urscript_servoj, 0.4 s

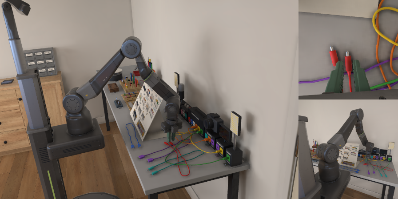R joints 20 58 80 12 47 -124, 534 -207 834, -1 17 -98, 100 9 0, 15. Torso joints 513. Base. Camera 25 -1458 1619, 28 89 -37, 94 -33 -7
servoj([0.3558, 1.0088, 1.3978, 0.2174, 0.8207, -2.1701])
rq_move(220)
set_torso([0.513])
set_base([0.000, 0.000, 0.0000])

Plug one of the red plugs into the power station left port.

servoj([0.3561, 1.0481, 1.3911, 0.2253, 0.7866, -2.1808])
set_base([0.000, 0.000, 0.0002])
